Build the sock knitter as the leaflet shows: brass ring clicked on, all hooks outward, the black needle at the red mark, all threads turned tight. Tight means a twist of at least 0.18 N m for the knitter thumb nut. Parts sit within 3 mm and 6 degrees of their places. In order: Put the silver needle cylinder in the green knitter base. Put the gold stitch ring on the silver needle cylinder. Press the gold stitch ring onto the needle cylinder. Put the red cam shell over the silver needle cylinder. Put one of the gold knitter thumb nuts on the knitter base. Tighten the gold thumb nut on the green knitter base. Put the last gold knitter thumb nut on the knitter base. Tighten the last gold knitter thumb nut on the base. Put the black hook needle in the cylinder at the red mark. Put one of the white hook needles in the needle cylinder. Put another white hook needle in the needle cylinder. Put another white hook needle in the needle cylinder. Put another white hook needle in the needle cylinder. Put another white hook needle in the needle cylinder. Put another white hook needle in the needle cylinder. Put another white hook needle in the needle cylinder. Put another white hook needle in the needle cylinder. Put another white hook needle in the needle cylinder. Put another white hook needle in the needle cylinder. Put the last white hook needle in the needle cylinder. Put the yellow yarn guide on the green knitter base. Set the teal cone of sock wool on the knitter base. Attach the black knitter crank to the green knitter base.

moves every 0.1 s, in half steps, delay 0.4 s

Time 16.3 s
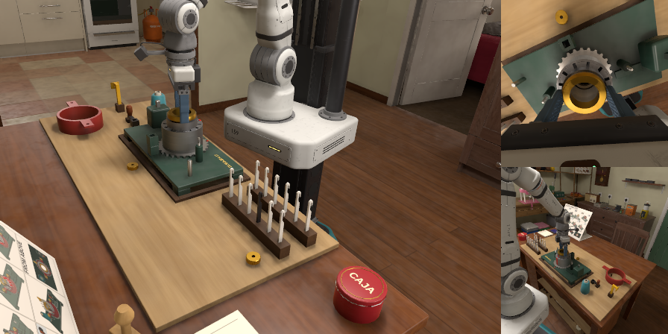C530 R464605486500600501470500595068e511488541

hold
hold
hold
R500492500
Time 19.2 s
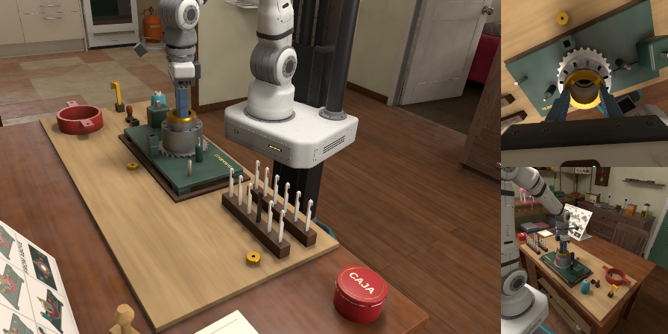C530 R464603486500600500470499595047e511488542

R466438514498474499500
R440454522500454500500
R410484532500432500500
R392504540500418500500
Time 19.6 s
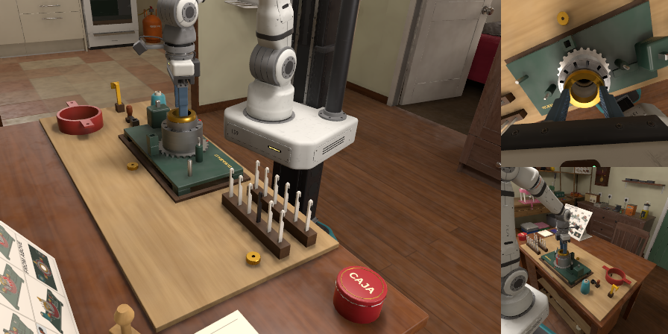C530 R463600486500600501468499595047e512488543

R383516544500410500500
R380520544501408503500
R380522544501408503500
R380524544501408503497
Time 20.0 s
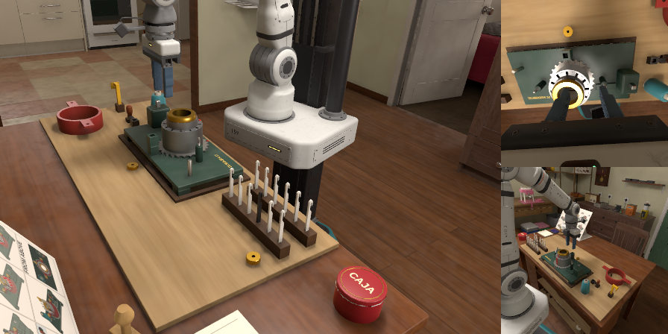C530 R450592491501600500436501577047e511488544

R380528544501408503500
R384534545501408503500
R391548541501414503500
R402564534502424501500
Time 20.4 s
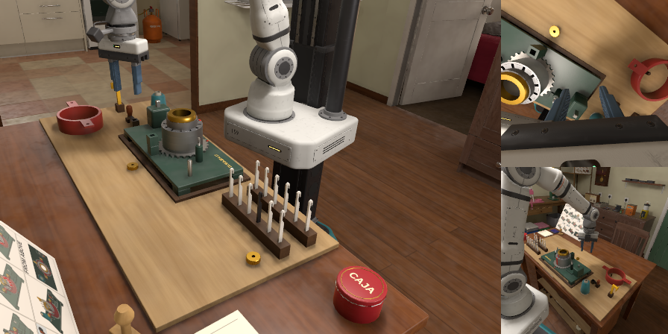C530 R426596499501600500403501524047e497491539

R429578525502446501500
R456578515499466502500
R480562506499484502500
R492540502
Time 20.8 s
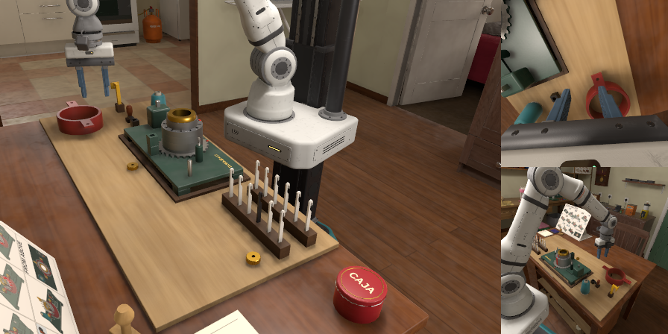C530 R400606508501600500409501458044e475500536

R500520500
hold
hold
hold
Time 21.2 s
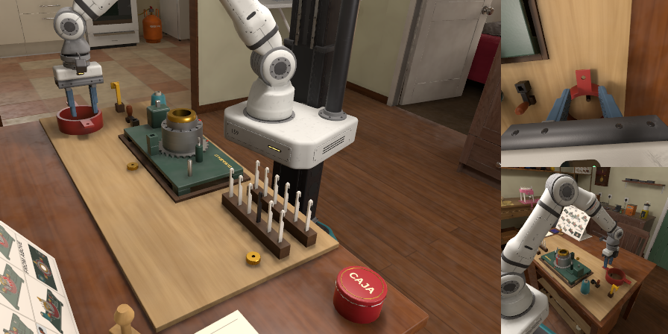C530 R394619510501600500417501444044e465506535

R500510500500498500500
R502522501
R502538501
R502546501
R500542500
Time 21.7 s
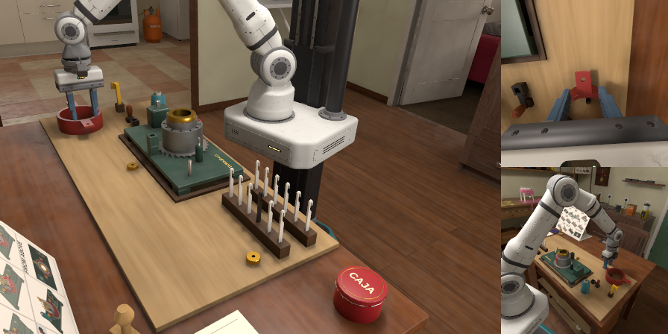C530 R394620510501600500417501444044e465507534

R500530500500500500460
R500514500500500500460
R500504500500500500460
R500500500500500500460
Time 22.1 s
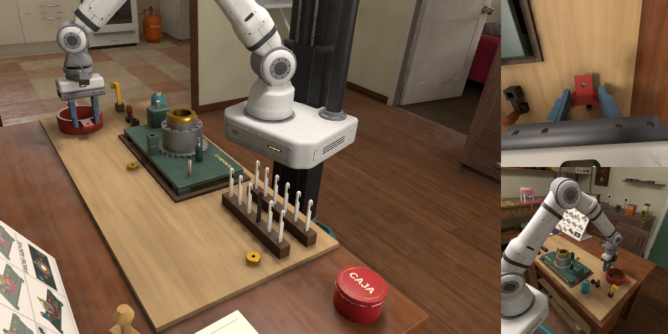C530 R395627511501600500418501443044e461510533

hold
hold
R500498500
R500486500
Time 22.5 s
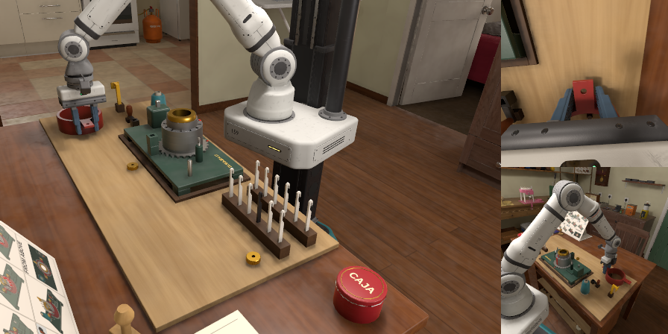C530 R395630511501600500418501443026e460511533

R503470499
R512440496501500503500
R529416487
R557408471
R581414458
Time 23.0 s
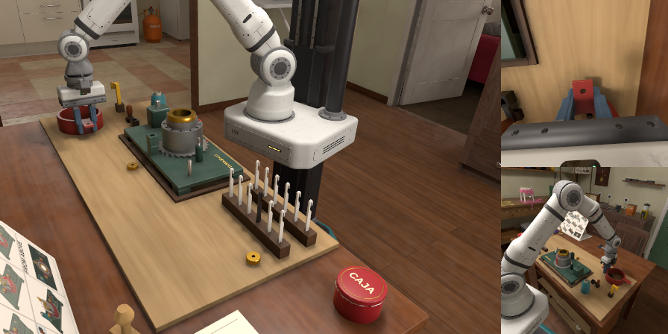C530 R395629510501600500418501443026e461510533

R602432447
R611448443
R617460442
R618464440
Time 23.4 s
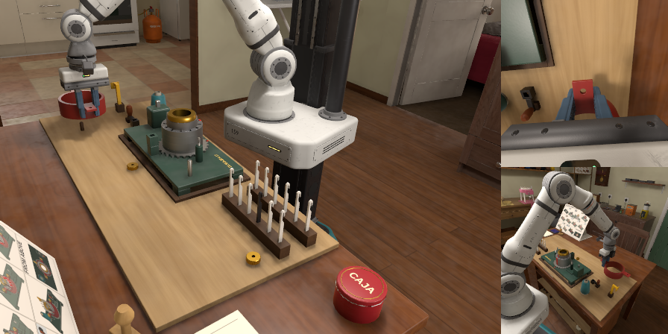C530 R400615508500600500418500443026e471503535

R619466439
R619468439
R619466439
R620466441
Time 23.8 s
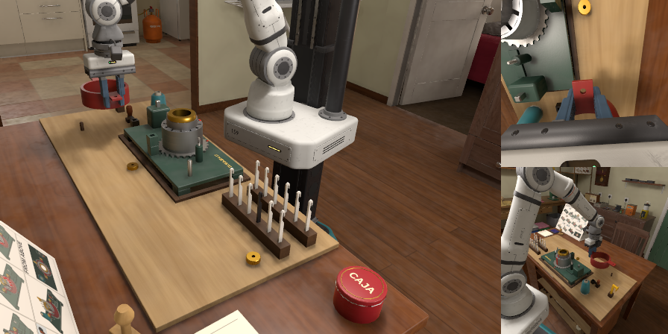C530 R425603496500600500418500443026e493493536

R618470440
R612476442
R596490450
R574508463
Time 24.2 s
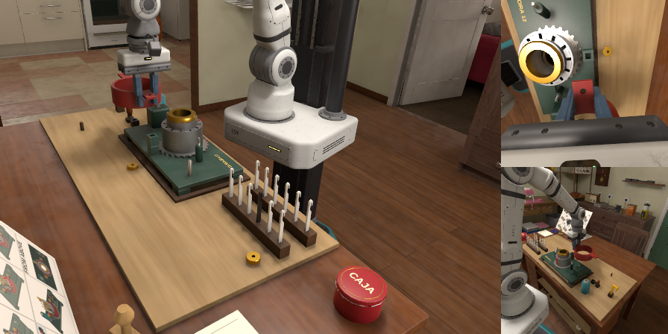C530 R446598485500600500418500443026e504490538

R543534479
R517552491
R504552498
R500538500
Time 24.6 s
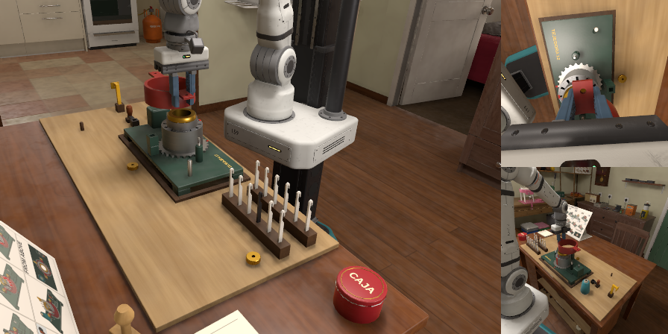C530 R468593474499600500418500443026e513488541

R500518500
hold
hold
hold
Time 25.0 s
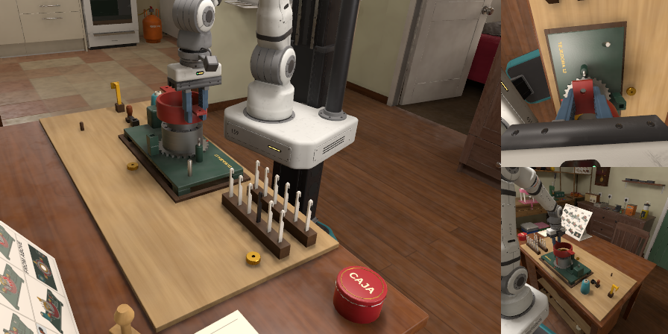C530 R474602472500600500418500443026e512489537

R499502502
R497510501
R497520501
R500524500
R500530500
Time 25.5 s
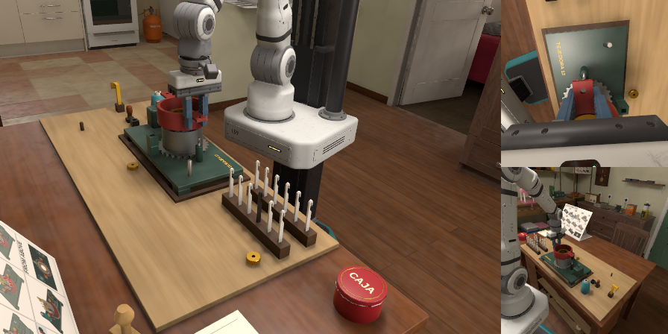C530 R474605472500600500418500443026e511489535

R500532500
R499532502
R499530502
R501524503
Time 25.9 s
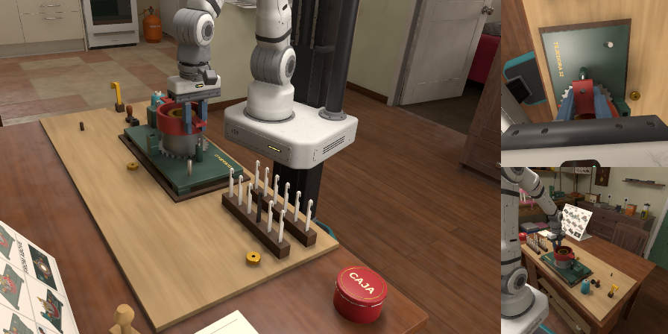C530 R474609472500600500418500443026e509490532

R502520501
R500516500
R500516500
R499514502
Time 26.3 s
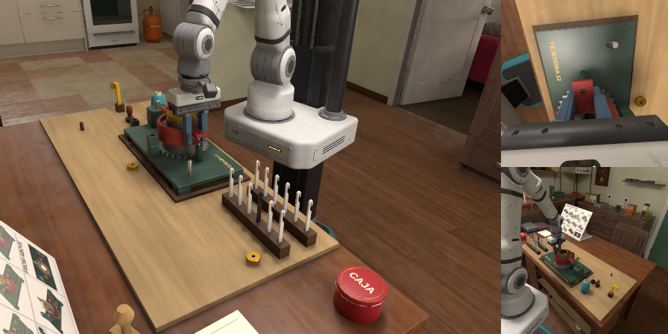C530 R474616472500600500418500443026e506492527

R500510500
R500504500
R500500500502500501500
hold
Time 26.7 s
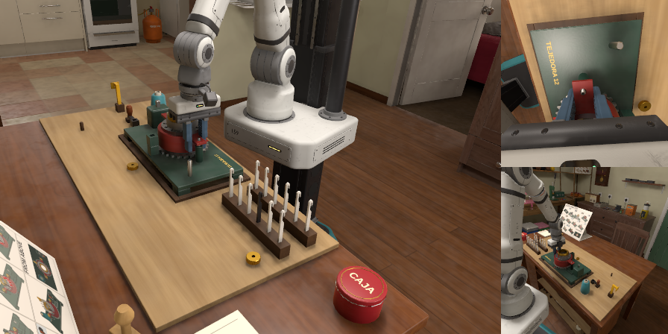C530 R474620472500600500418500443026e505493525

hold
R500502500500500500516
hold
hold
hold
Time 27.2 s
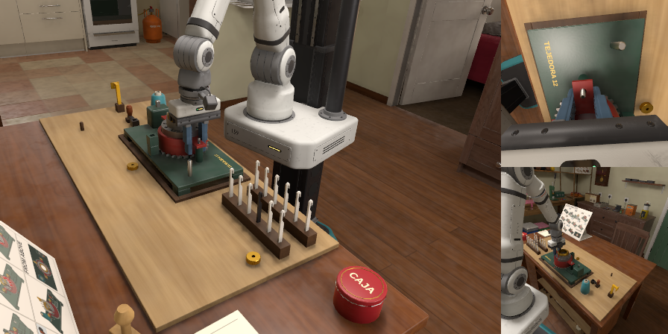C530 R474621472500600500418500443026e504493524

hold
hold
R500498500
R501486503
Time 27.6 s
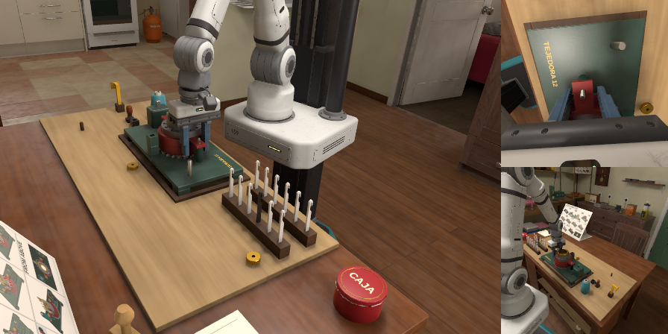C530 R474621472500600500418500443042e504493524

R499468502
R500436500500498500500
R496410500500494500500
R480398498500480500500
R462404498500460500500
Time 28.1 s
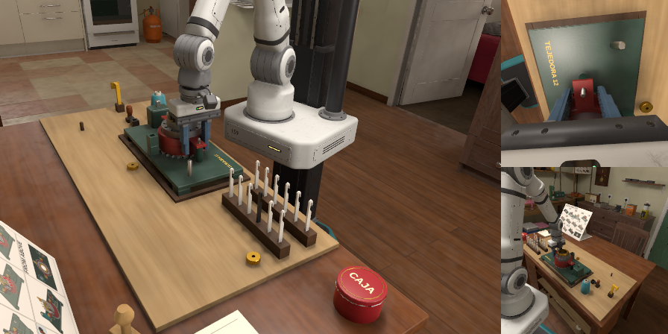C530 R474620472500600500418500443042e505493525

R436438494502432501500
R418474493502412501500
R403516490502398501500
R399544490500392500500
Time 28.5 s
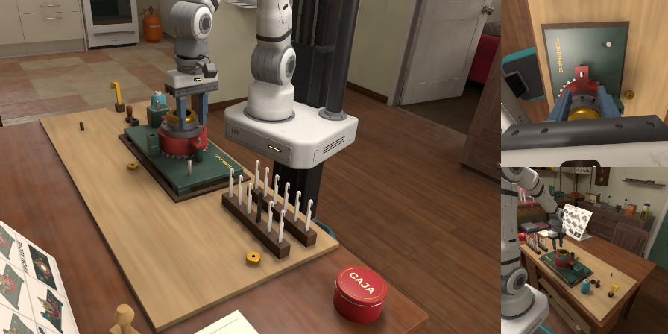C530 R470600471500600500427500432042e511489536

R400570491500394500500
R407590491500400500500
R430600495499424502500
R455598496499450502500
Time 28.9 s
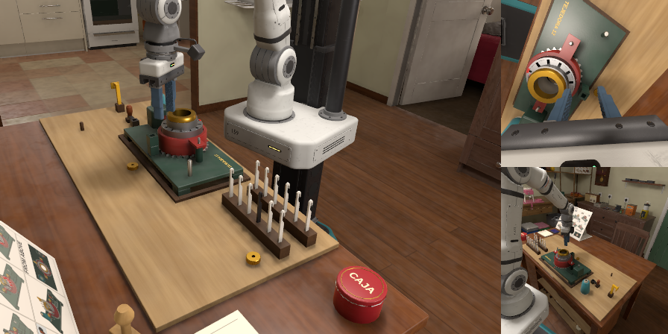C530 R454599470500600501476501403042e505491532

R479576499499476502500
R492550498499490502500
R500524500
hold
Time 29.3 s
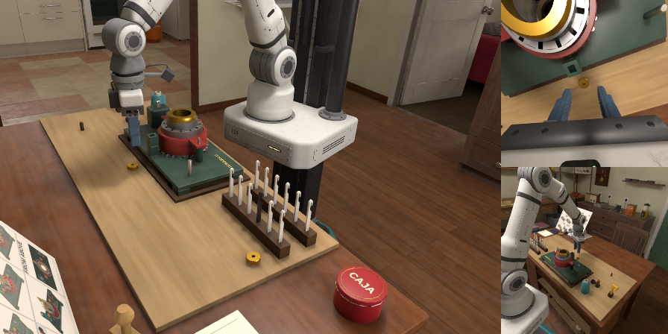C530 R438616468501600500536500407042e489498520

hold
hold
R500512500
R499526502
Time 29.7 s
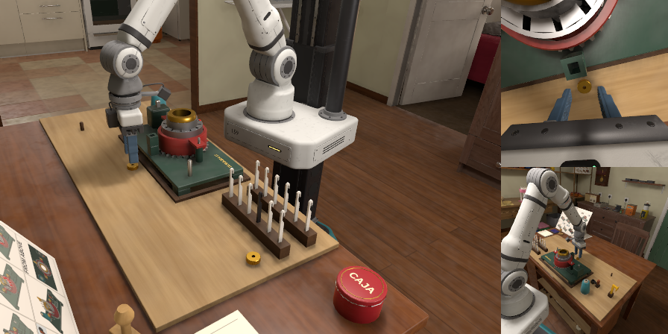C530 R436625468500600500543500410042e483503515

R499536502
R502532501500500500460
R500520500500500500460
R500508500500500500460
R500500500
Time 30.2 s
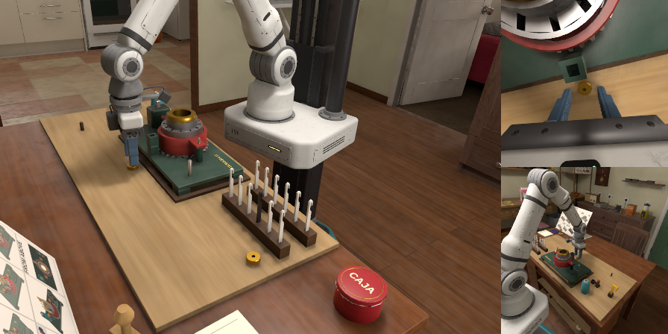C530 R436628468500600500543500410042e482504514

R502498501500500500467
R500498500
R500496500
R500488500
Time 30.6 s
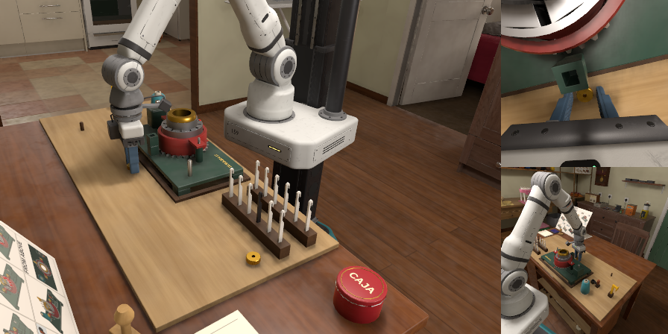C530 R436632468500600500543500410033e480506512

R500474500
R501450503
R503428507
R509408520
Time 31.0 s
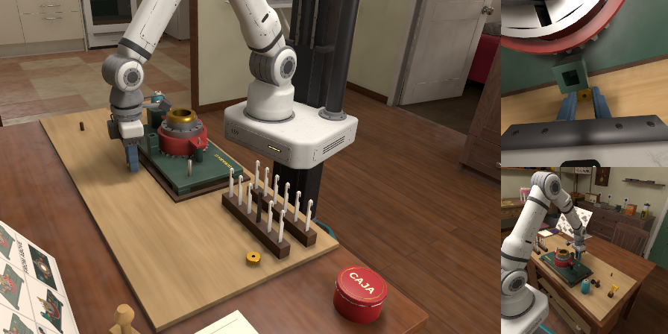C530 R436632468500600500543500410024e481505513

R516398535500502500500
R526410562
R535434585502504501500
R544466601
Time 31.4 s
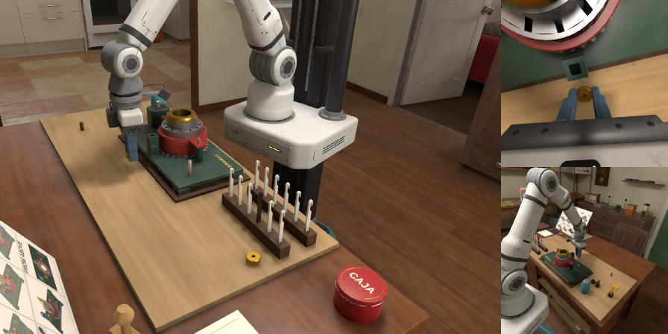C530 R436621469500600500543500410024e487500519

R547488608501504498500
R544504601501504498500
R536510587
R526514558
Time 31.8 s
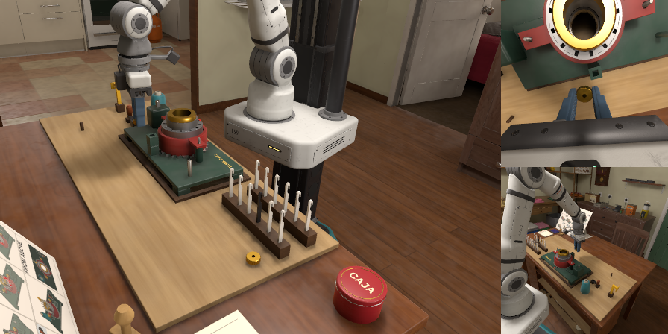C530 R442605482499600500542500409024e500491535

R513514533
R504510512
R502504504500502500500
hold
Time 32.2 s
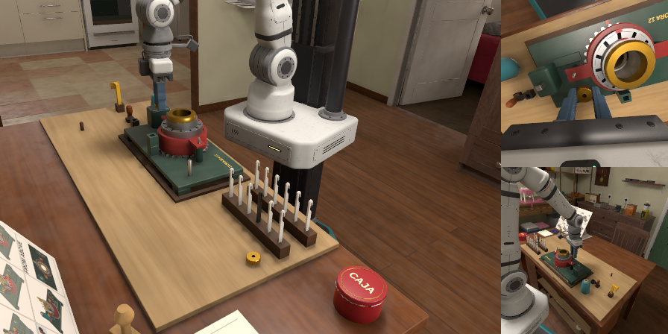C530 R450605502500600500540500408024e509488544

hold
R501506498
R503512499
R503516499
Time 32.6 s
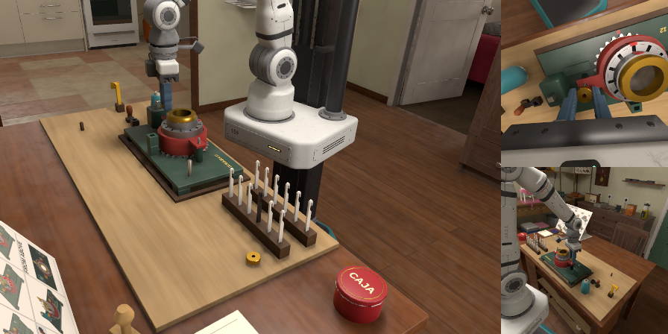C530 R451607504500600500539500408024e509488545

R503516499
R500514500
R500514500
R500512500
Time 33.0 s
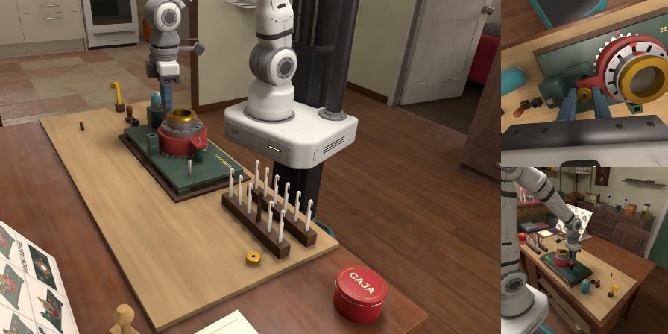C530 R452609504500600500539500408024e508488544

R500510500
hold
hold
R500504500500550500500
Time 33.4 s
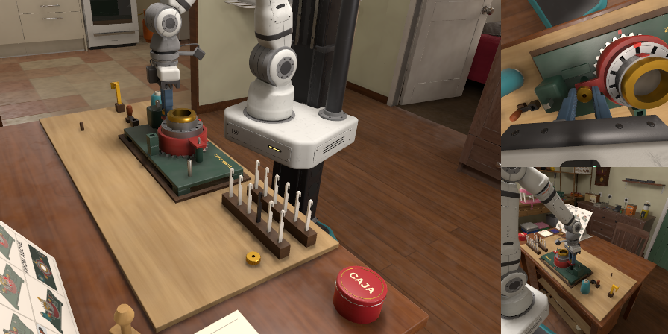C530 R452612504500600500539500408024e506489543

R500504500500600500500
R500504500500626500500
R500504500500628500500
R500504500500628500500
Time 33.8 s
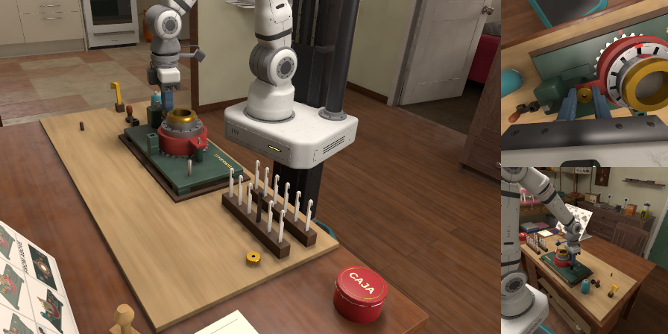C530 R452612504500600500537500407024e506489543

R500504500500628500500
R500504500500630500500
R499504502500630500500
R499504502500628500500
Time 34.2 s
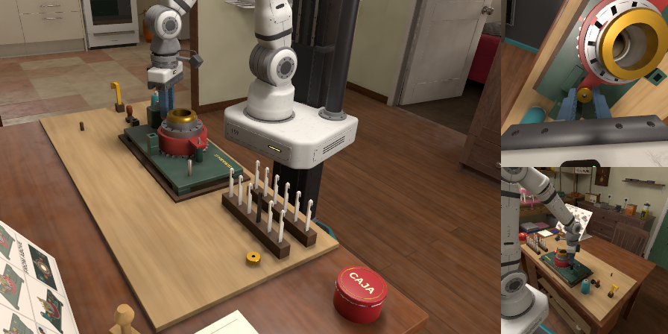C530 R452612504500600501454501411024e506489542

R499504502500628500500
R499504502500630500500
R499504502500630500500
R499504502500630500500
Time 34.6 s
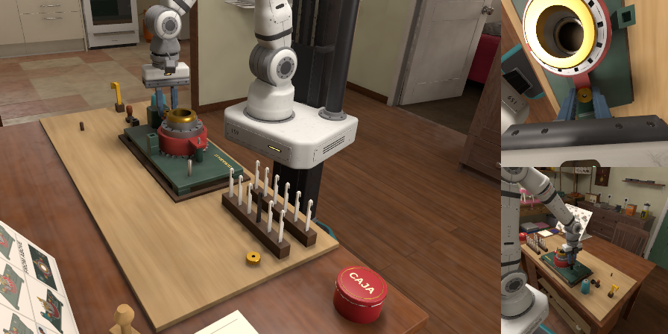C530 R452612504500600501402501481024e506489542

R499504502500628500500
R499504502500628500500
R499504502500630500500
R499504502500630500500
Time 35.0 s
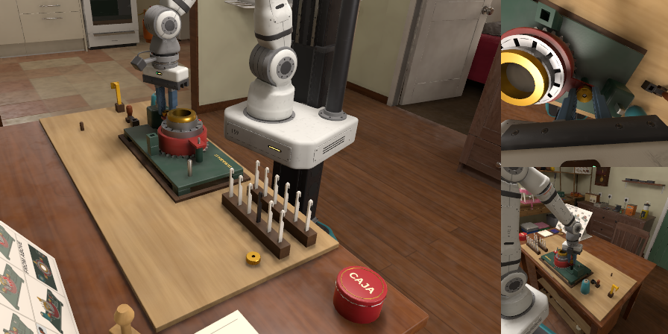C530 R452612504501600501424500564024e506489542

R499504502500630500500
R499504502500628500500
R499504502500628500500
R500504500500630500500
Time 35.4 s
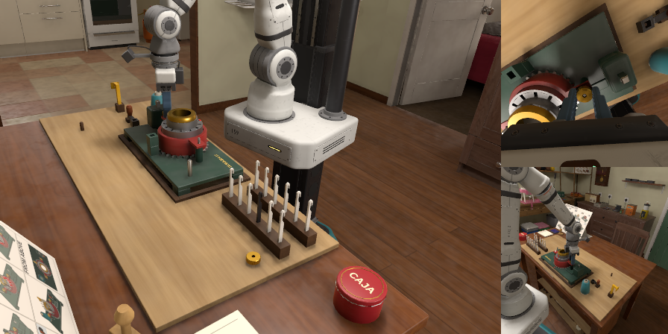C530 R452612504501600500503500600024e506489542

R500504500500630500500
R500504500500628500500
R500504500500628500500
R500504500500630500500
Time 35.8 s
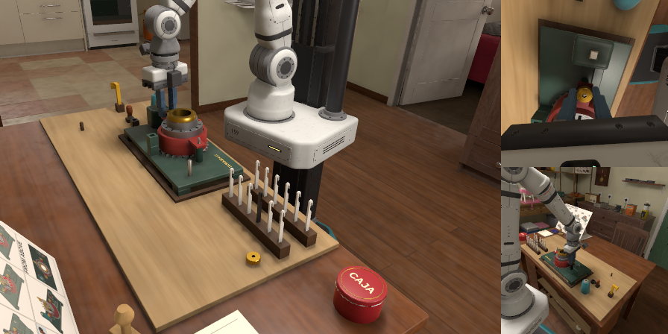C530 R452612504501600500572499569024e506489542

R500504500500622500500
R500504500500580500500
hold
hold
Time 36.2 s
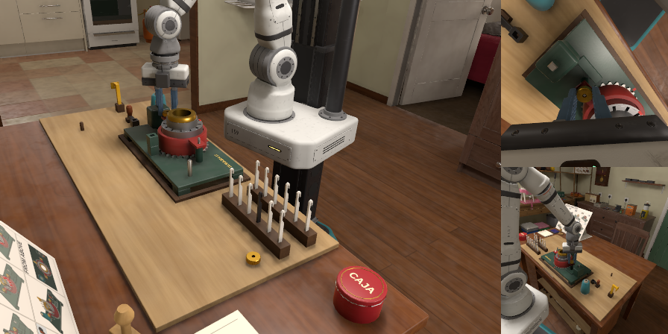C530 R452612504500600500597500476024e506489542

R500504500500502500500
hold
hold
R500504500500500500511
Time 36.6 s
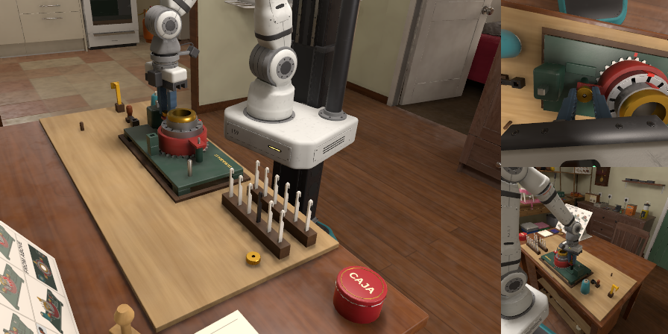C530 R452612504500600500576500435024e506489542

hold
hold
hold
R500498500500492500500
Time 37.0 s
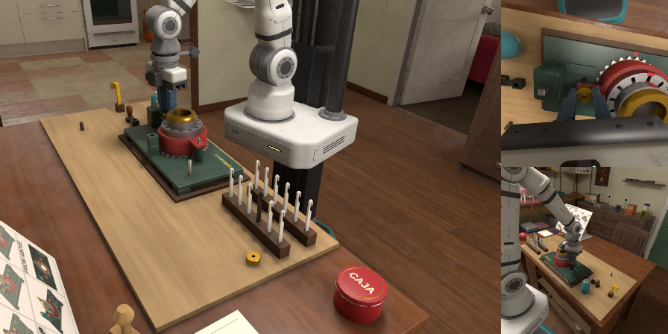C530 R452612504500600500576500435024e506489542

R500498500500450500500
R500498500500404500500
R500500500500380500500
R500500500500374500500
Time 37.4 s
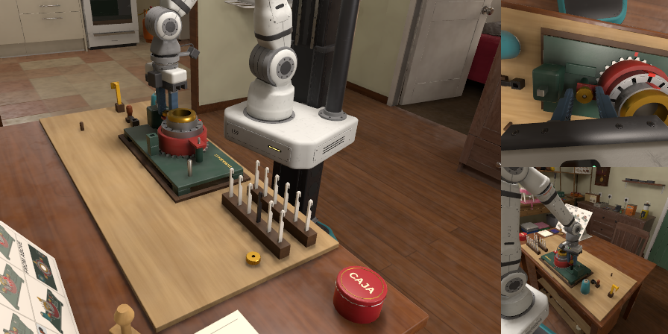C530 R452613504500600500577500436035e506489542

R500500500500374500500
R500498500500374500500
R500498500500372500500
R500498500500372500500
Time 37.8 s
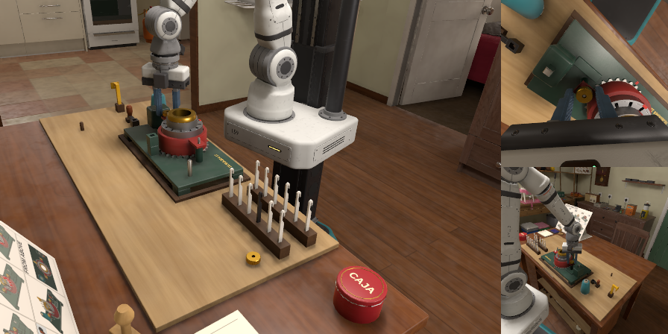C530 R452613504500600500600500506035e506489542

R500500500500372500500
R500500500500374500500
R500500500500374500500
R500498500500374500500
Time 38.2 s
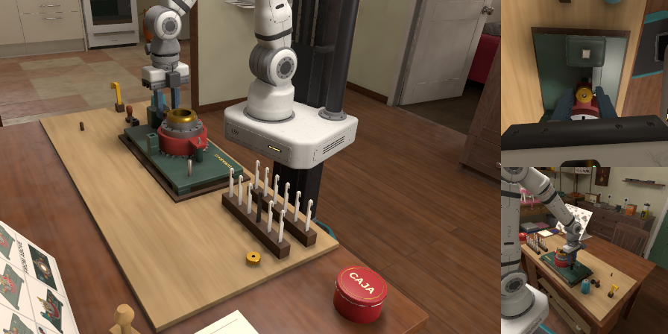C530 R452612504500600500558500581035e506489542

R500498500500372500500
R500500500500372500500
R500500500500372500500
R499500502500374500500
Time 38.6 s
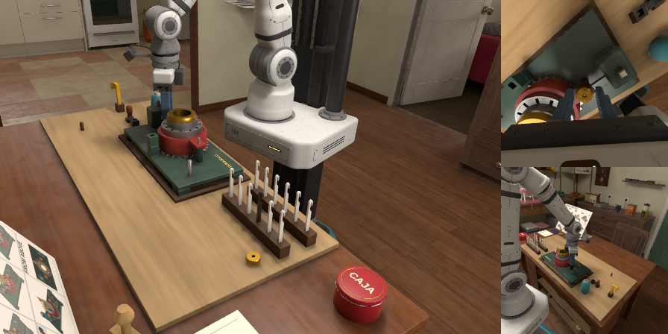C530 R452612504501600500473500596035e506489542

R499498502500374500500
R500498500500374500500
R500498500500372500500
R500500500500372500500
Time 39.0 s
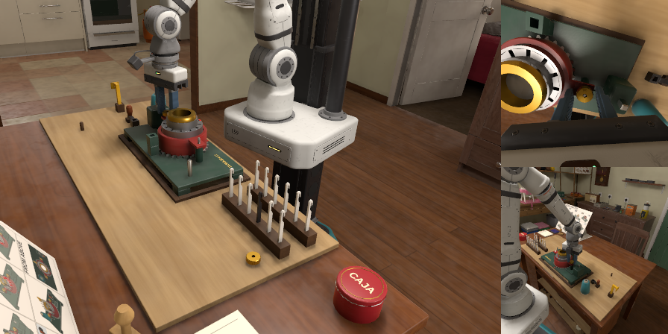C530 R452612504501600500408501539035e506489542

R500500500500372500500
R500500500499374502500
R500498500499374502500
R500498500500374500500
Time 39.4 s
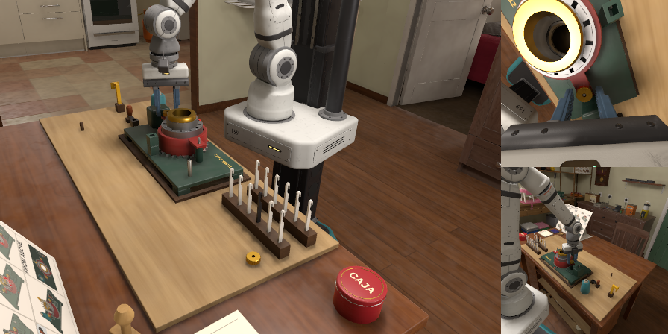C530 R452612504501600501407501463035e506489542

R500498500500372500500
R500500500500380500465
R500500500500422500500
R500500500
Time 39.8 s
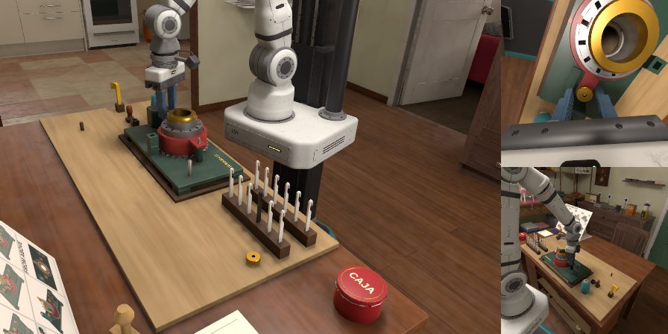C530 R452612504500600501481501402035e506489543

hold
R500500500500500500500
hold
R500500500500508500500
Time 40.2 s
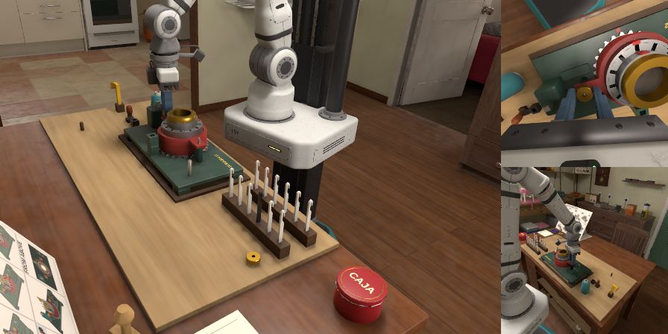C530 R452612504500600501537501407025e506489542

R500500500500550500500
R500500500500596500500
R500500500500622500500
R500500500500626500500
R500500500500628500500
